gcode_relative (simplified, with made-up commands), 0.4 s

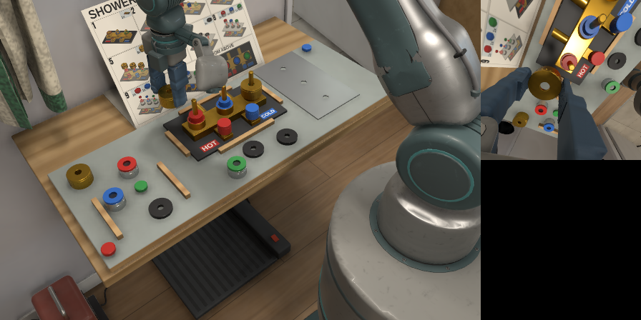R 572 146 145, 0 1 -100, -97 -25 0, 51. Camera -152 469 773, 57 -38 -73, -58 -81 -4

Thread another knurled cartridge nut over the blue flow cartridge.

G91 G1 X-4.1 Y-85.9 Z33.7 A0.2 B0.4 C38.1 S39.7
